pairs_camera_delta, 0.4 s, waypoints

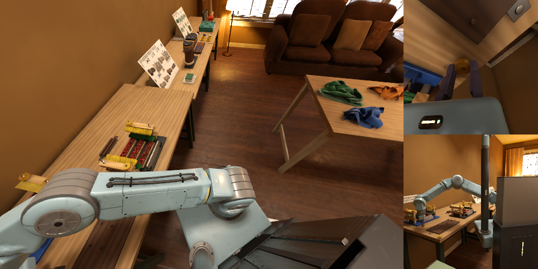R -487 471 423, 0 58 81, 63 63 -45, 27. Camera 1463, 0 -59 -81

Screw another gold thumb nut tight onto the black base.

position x=+31 y=-128 z=+32 rotation rx=-0.3 ry=-16.9 rz=-22.9 grip=-27
